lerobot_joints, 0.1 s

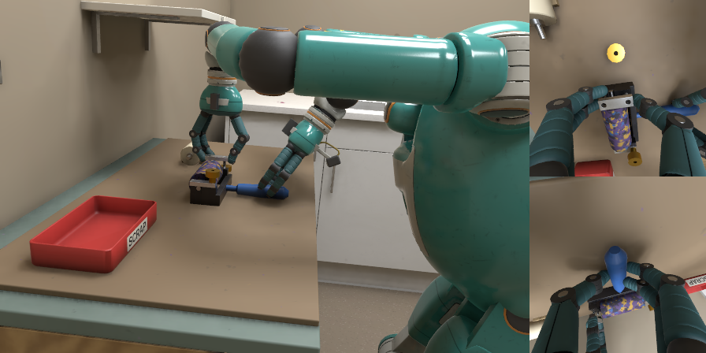R joints 108 27 -88 121 52 -79 32, 399 92 34, 51 22 -83, -10 97 20, 18, tips 0 -19 145, 12 18 146, -12 15 145. L joints 99 36 -67 82 -92 95 -119, 520 38 71, 0 1 -100, -100 9 0, 38, tips 0 28 145, 12 -22 145, -12 -32 147. Torso joints 454. Base. Camera 254 934 309, 17 -94 -29, -98 -20 7
{"right_j1.pos": 107.8, "right_j2.pos": 27.4, "right_j3.pos": -88.5, "right_j4.pos": 120.6, "right_j5.pos": 51.7, "right_j6.pos": -79.0, "right_j7.pos": 31.6, "right_grip.pos": 14, "right_thumb_x.pos": 0.0, "right_thumb_y.pos": -18.8, "right_thumb_z.pos": 145.3, "right_index_x.pos": 11.5, "right_index_y.pos": 18.4, "right_index_z.pos": 146.0, "right_middle_x.pos": -11.5, "right_middle_y.pos": 14.6, "right_middle_z.pos": 144.8, "left_j1.pos": 99.1, "left_j2.pos": 36.5, "left_j3.pos": -67.4, "left_j4.pos": 81.7, "left_j5.pos": -91.6, "left_j6.pos": 94.9, "left_j7.pos": -119.2, "left_grip.pos": 30, "left_thumb_x.pos": 0.0, "left_thumb_y.pos": 28.2, "left_thumb_z.pos": 145.2, "left_index_x.pos": 11.5, "left_index_y.pos": -21.9, "left_index_z.pos": 145.4, "left_middle_x.pos": -11.5, "left_middle_y.pos": -31.5, "left_middle_z.pos": 146.9, "t1.pos": 453.9, "forward.pos": 0.0, "left.pos": 0.0, "turn_left.pos": 0.0}

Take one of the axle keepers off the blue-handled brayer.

{"right_j1.pos": 107.7, "right_j2.pos": 27.4, "right_j3.pos": -88.5, "right_j4.pos": 120.5, "right_j5.pos": 51.7, "right_j6.pos": -78.9, "right_j7.pos": 31.5, "right_grip.pos": 3, "right_thumb_x.pos": 0.0, "right_thumb_y.pos": -8.7, "right_thumb_z.pos": 142.0, "right_index_x.pos": 11.5, "right_index_y.pos": 7.0, "right_index_z.pos": 141.6, "right_middle_x.pos": -11.5, "right_middle_y.pos": 10.3, "right_middle_z.pos": 143.7, "left_j1.pos": 99.7, "left_j2.pos": 36.6, "left_j3.pos": -67.1, "left_j4.pos": 81.5, "left_j5.pos": -91.0, "left_j6.pos": 95.5, "left_j7.pos": -119.3, "left_grip.pos": 19, "left_thumb_x.pos": 0.0, "left_thumb_y.pos": 24.4, "left_thumb_z.pos": 144.9, "left_index_x.pos": 11.5, "left_index_y.pos": -23.3, "left_index_z.pos": 145.6, "left_middle_x.pos": -11.5, "left_middle_y.pos": -22.6, "left_middle_z.pos": 145.8, "t1.pos": 453.9, "forward.pos": 0.0, "left.pos": 0.0, "turn_left.pos": 0.0}
